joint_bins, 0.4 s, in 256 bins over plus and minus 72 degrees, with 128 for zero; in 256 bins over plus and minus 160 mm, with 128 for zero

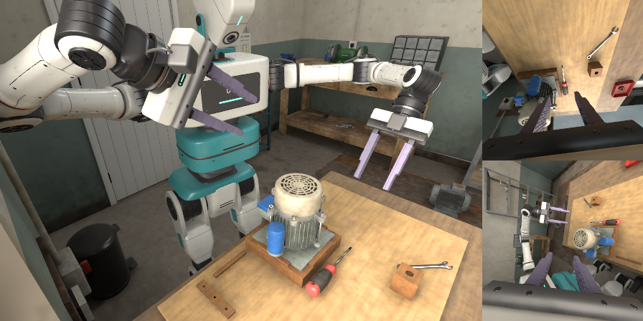R joints 119 60 -93 88 -26 84 31, 424 -162 434, -10 82 -56, 7 -56 -83, 52. L joints 96 48 -89 86 118 -73 -44, 531 151 225, 6 -55 -83, 98 17 -5, 60. Torso joints 388. Base. Camera 806 -425 597, -72 49 -49, 57 82 -2

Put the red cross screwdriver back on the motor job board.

128 128 128 128 128 128 128 104 128 128 129 128 128 127 128 120 128 128 128 128
